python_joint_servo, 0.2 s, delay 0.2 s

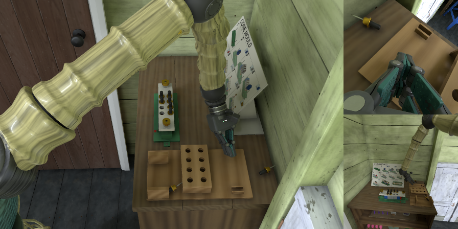R joints 119 31 -5 97 -64 -55 -18, 575 -618 877, -44 -45 -78, -72 70 0, 0. Torso joints 764. Base. Camera -162 -662 1852, 63 22 -74, 33 -94 0
arm.servo_j([2.075, 0.534, -0.084, 1.691, -1.121, -0.954, -0.317])
arm.gripper.move(0.000)
torso.move(0.764)
base.move(0.000, 0.000, 0.000)

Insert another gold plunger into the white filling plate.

arm.servo_j([2.169, 0.581, -0.190, 1.759, -1.117, -0.743, 0.037])
arm.gripper.move(0.037)
